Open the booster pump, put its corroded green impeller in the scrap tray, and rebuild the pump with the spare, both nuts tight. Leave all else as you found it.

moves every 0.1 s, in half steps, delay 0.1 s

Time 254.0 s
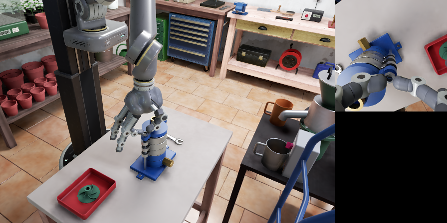C536 R485626402500600500412500452009t500481658i530596676m500513660r470596676e471517491

R500508500500506500500m500482489
R500506500500544500500
R500506502500588500500
R500506502500606500500
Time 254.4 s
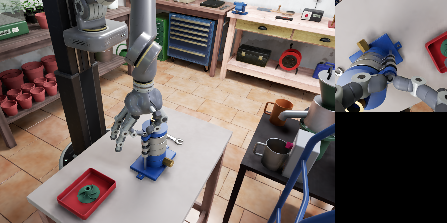C536 R485627402500600500407500464009t500481658i530595676m500513661r470594676e472518491

R500506500500610500500e538536518
R500506500500610500500
R500506500500610502500
R500506500500610502500
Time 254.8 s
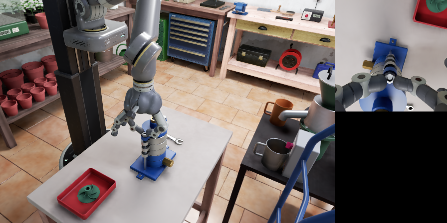C536 R485627403501600500410501543009t500481659i530595676m500513660r470594676e479524495

R500506500500608502500
R500506500500608500500
R498506498500602500500
R498506498500564500500
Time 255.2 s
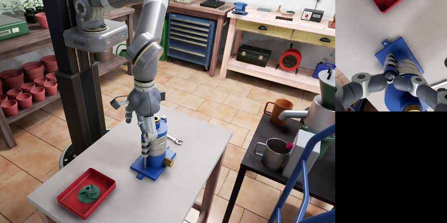C536 R486627403500600500470500595009t500481659i530595676m500513660r470594676e485532498

R498506500500524500500
hold
hold
hold
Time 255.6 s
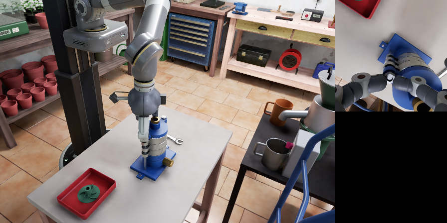C536 R486627403501600500498500600009t500481659i530595676m500513661r470600673e486534499

hold
R496506500500502502500t500507496m500490494r500497502
R496506500500494502500t500501500m500499500r500499500
R496506500500456500500t500498500m500501500r500499500
